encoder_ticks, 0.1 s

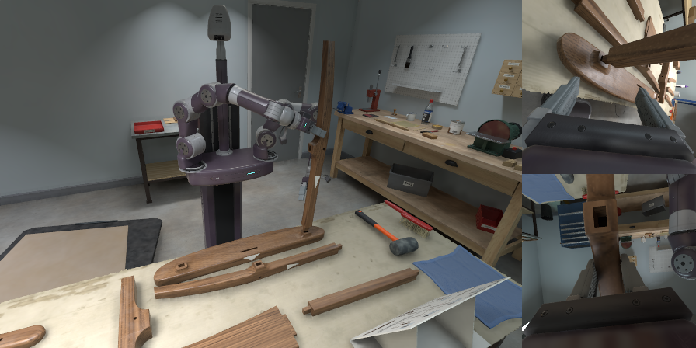R joints -40 -2 50 55 -113 -47 90, 383 273 1272, 3 90 -44, -100 0 -8, 39. L joints 68 30 51 101 -108 -50 -123, 287 322 876, 58 -51 -64, 9 -73 67, 94. Torso joints 741. Base. Camera 1253 -367 1588, -82 37 -43, 40 92 3
1598,2026,2621,2679,768,1517,3068,39,2826,2388,2631,3203,823,1483,652,94,741,0,0,2048

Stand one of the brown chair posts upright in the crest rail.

1601,2020,2628,2681,779,1516,3057,0,2826,2388,2632,3202,823,1483,651,94,741,0,0,2048
